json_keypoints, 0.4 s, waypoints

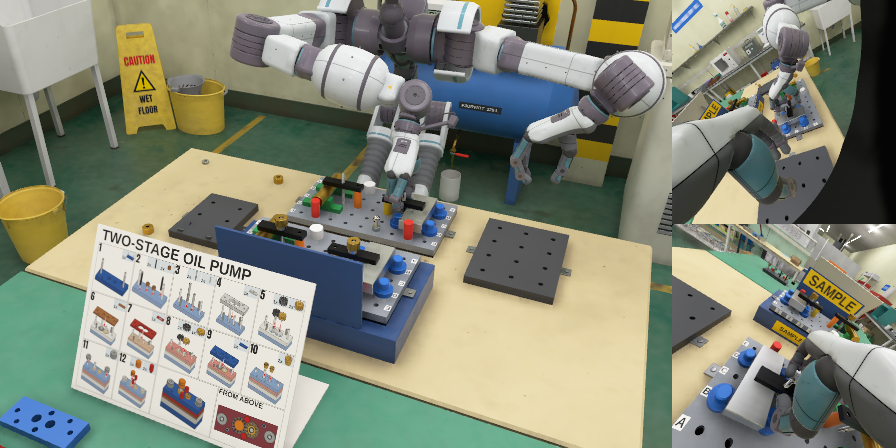R 720 196 61, 4 2 -100, 99 -10 4, 18, tips 24 31 133, 25 85 135, 9 54 92. L 717 501 197, -1 1 -100, -17 99 1, 40, tips 21 -28 153, 33 -88 155, 9 -88 155. Base. Camera 2013 506 877, -78 -29 -55, -35 94 -1
{"right": {"points": [714.7, 193.6, 180.8, 700.7, 197.4, 60.2, 738.4, 193.6, 61.6], "thumb": [24.1, 31.3, 133.0], "index": [25.4, 84.9, 135.0], "middle": [8.7, 54.2, 91.6]}, "left": {"points": [717.5, 500.2, 317.0, 711.5, 530.5, 197.2, 721.8, 471.3, 196.8], "thumb": [21.3, -27.5, 153.0], "index": [33.3, -87.9, 154.6], "middle": [9.4, -88.1, 154.8]}, "base": [0.0, 0.0, 0.000]}

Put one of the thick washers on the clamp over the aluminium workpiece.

{"right": {"points": [720.0, 181.7, 234.0, 706.2, 185.6, 113.3, 743.6, 181.8, 114.8], "thumb": [24.2, 31.4, 133.0], "index": [25.4, 84.6, 135.1], "middle": [8.7, 54.3, 92.6]}, "left": {"points": [717.5, 500.2, 317.1, 711.6, 530.5, 197.3, 721.9, 471.2, 196.9], "thumb": [21.5, -27.2, 153.1], "index": [33.3, -87.8, 154.6], "middle": [9.4, -88.1, 154.9]}, "base": [0.1, 0.1, 0.000]}
